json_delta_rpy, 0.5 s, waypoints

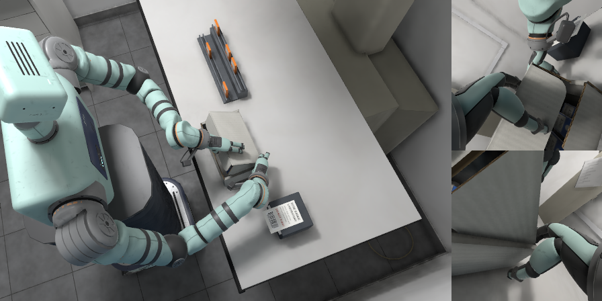R 522 -108 56, 16 21 -97, 64 73 26, 60, tips 13 3 105, 17 76 106, 3 75 105. L 431 -40 132, 33 3 -94, -87 39 -30, 72, tips 13 4 104, 18 -81 105, 4 -81 105. Base. Camera 279 -446 1217, 12 35 -93, 94 -34 -1

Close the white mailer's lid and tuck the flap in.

{"right": {"position": {"x": 0.2, "y": 0.0, "z": -0.6}, "rotation": {"roll": -0.1, "pitch": -0.1, "yaw": 0.1}, "grip": 0.74, "thumb": {"thumb_x": 0.1, "thumb_y": 0.8, "thumb_z": 0.2}, "index": {"index_x": 0.2, "index_y": -1.0, "index_z": 0.2}, "middle": {"middle_x": 0.1, "middle_y": -0.2, "middle_z": 0.8}}, "left": {"position": {"x": 2.3, "y": -0.2, "z": -22.1}, "rotation": {"roll": -0.2, "pitch": 2.1, "yaw": 0.0}, "grip": 0.71, "thumb": {"thumb_x": -1.0, "thumb_y": -5.8, "thumb_z": 0.6}, "index": {"index_x": 0.1, "index_y": 0.5, "index_z": 0.2}, "middle": {"middle_x": 0.1, "middle_y": 0.4, "middle_z": 0.1}}, "base": {"forward": -0.2, "left": 0.0, "turn_left": 0.0}}
